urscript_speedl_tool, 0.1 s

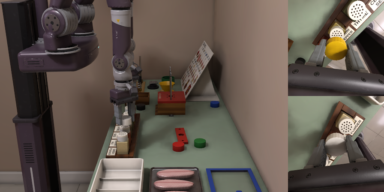R -85 499 1271, 0 100 0, -80 0 -60, 46. L -87 491 1537, -1 100 1, -90 0 -43, 46. Base. Camera 649, -1 31 95, 100 3 0

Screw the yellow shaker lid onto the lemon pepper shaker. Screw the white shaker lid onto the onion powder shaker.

speedl(in_tool([0.019, 0.072, -0.019, 0.04, 0.00, -0.15]), a=5) # right
rq_move(157) # right
speedl(in_tool([0.002, 0.000, 0.006, 0.00, 0.00, 0.00]), a=5) # left
rq_move(158) # left
set_base([0.000, 0.000, 0.00])
